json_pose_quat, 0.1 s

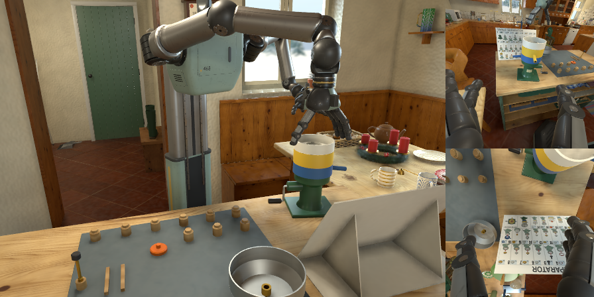R 681 -58 342, 1 -1 -100, 31 95 -1, 126, tips 0 -86 139, 23 84 141, 0 84 141, -23 84 141. L 296 423 290, 75 -61 -27, -63 -78 1, 126, tips 0 74 145, 23 -103 129, 0 -73 147, -23 -102 129. Base. Camera 1187 -827 607, -74 60 -31, 63 77 -2
{"right": {"position": [0.681, -0.058, 0.342], "rotation": [0.006, 0.159, 0.987, -0.004], "gripper": 0.126, "thumb": [0.000, -0.086, 0.139], "index": [0.023, 0.084, 0.141], "middle": [0.000, 0.084, 0.141], "ring": [-0.023, 0.084, 0.141]}, "left": {"position": [0.296, 0.423, 0.290], "rotation": [0.207, 0.751, -0.264, 0.569], "gripper": 0.126, "thumb": [0.000, 0.074, 0.145], "index": [0.023, -0.103, 0.129], "middle": [0.000, -0.073, 0.147], "ring": [-0.023, -0.102, 0.129]}, "base": [0.000, 0.000, 0.000]}

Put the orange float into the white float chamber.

{"right": {"position": [0.680, -0.059, 0.343], "rotation": [0.008, 0.159, 0.987, -0.003]}, "left": {"position": [0.294, 0.422, 0.291], "rotation": [0.206, 0.751, -0.264, 0.570], "index": [0.023, -0.102, 0.130], "ring": [-0.023, -0.102, 0.130]}, "base": [0.017, 0.021, -0.072]}
